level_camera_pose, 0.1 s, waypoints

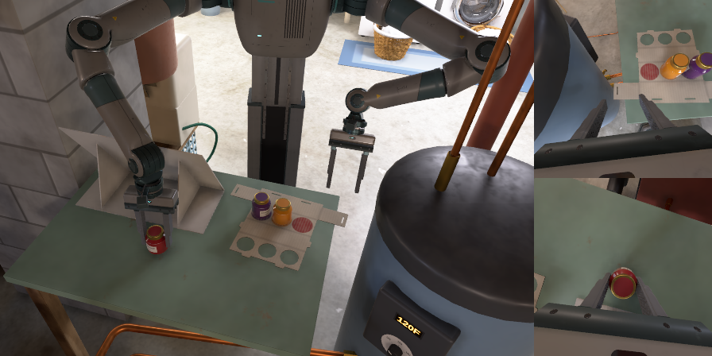R -273 912 752, -1 99 -14, -99 0 11, 57. L 259 859 934, -11 88 -46, -98 -1 22, 74. Base. Camera 951, 2 67 75, 100 -3 0
R432728438499599486401500511057 L565715484489588454402499522074 B500500500

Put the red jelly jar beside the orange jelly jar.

R432721438499599486401500511045 L565715484489588454402499521074
